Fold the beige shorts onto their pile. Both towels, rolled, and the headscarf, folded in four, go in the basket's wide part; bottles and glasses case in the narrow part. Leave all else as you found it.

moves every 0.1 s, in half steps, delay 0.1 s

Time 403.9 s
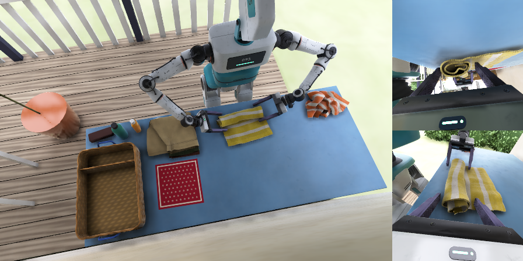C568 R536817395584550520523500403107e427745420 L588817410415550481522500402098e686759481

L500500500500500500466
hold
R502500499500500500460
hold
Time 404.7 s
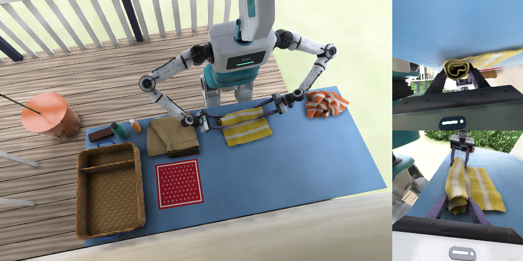C568 R536817395584551520523500403063e427745420 L588817410415550481522500402064e686759481

hold
R500498500500500500490 L500498500500500500490
R500496500500500500490 L500496500500500500490
R500498500500500500490 L502498499500500500490
R500500500500500500490
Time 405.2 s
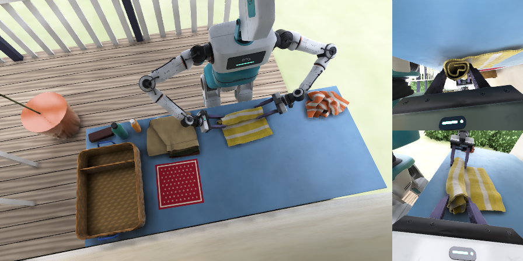C568 R536817395584551520523500403053e427745420 L588817410415550481522500402062e686759481

R500500500500500500490 L500500500500500500490
L500500500500500500490
R500500500500500500490 L500500500500500500490
R500500500500500500490 L500500500499498498490
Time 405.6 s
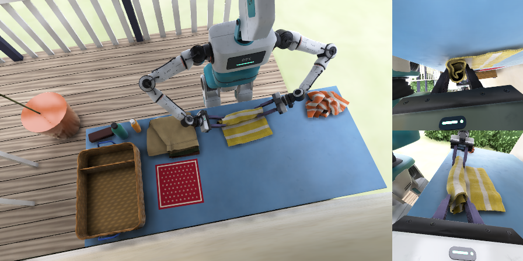C568 R536817395584550520523500403035e427745420 L588817410415550481521500402044e686759481

R500502500500500500490 L500500500499500498490
R500502500500500500490 L500500500500500500500
R499500498500502500497
L500502500500500500490
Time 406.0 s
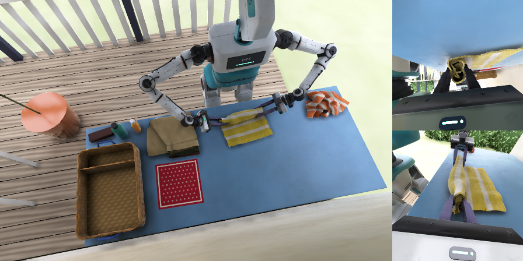C568 R536817395584550520523500403023e427745420 L588817410415550481522499402035e686758481

L500502500500500500490
R500502500 L500502500500500500495
hold
hold
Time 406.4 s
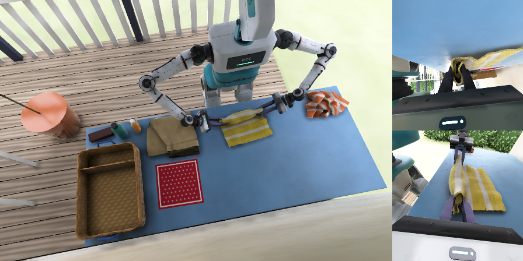C568 R536817395584550519522500403023e427745420 L588817410415549481522499402023e686758481

R500500500498500501490 L500502500502500499490
R500498500498500501490 L500500500502500499490
R500498500500500500490
hold
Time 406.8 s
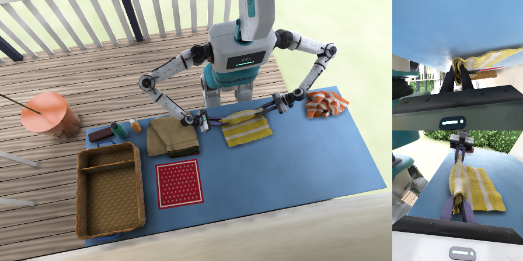C568 R536817395584551519522499403023e427745421 L588816410415550481522500402017e686758481

R500500500500500500495
L500502500500500500507
hold
hold
R502486493511506494500 L502488489507498508500
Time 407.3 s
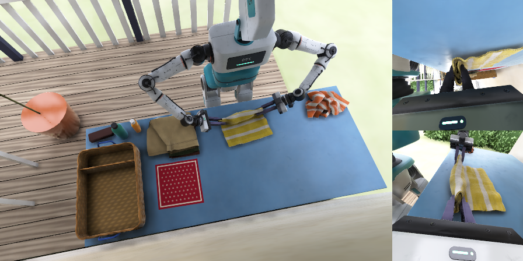C568 R536816395584550519522500403017e427745421 L588816410415549481522500402018e686758481

R502470489521514488500 L505472477514498516500
R504464486523516488500 L505464473516498522500
R502464489523516488500 L506464475516496522500
R502470489526514489500 L505470477519494519500
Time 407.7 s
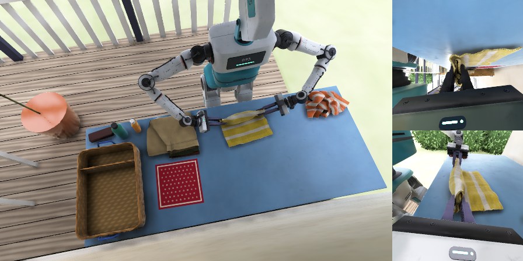C568 R536810392589541518514513402016e426744422 L589810406410540484523512403017e685761479

R502476489527510493500 L504476480525492517500
R502480489530508494500 L504478480526490514500
R501480489530510494500 L504480482524490515500
R501480491528510495500 L504480482524492515500
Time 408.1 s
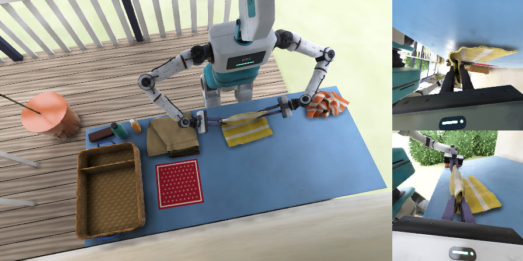C568 R537805390593532518507533406016e426745422 L590805401406532484526532409017e684763477

R502480489528508495500 L504480482524492515500
R502480489527508493500 L504480480524492515500e500500487
R501482489525508493500 L504482482524492515500
R500488494516506497500 L502488489516494509500
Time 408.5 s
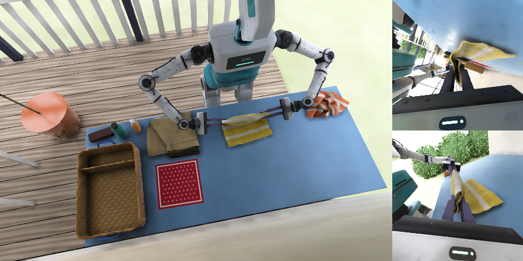C568 R537801388595525518503551414017e427746421 L591801397404524484526551418017e684763474

hold
hold
hold
hold
R498500501534508505500 L502500499531494504500
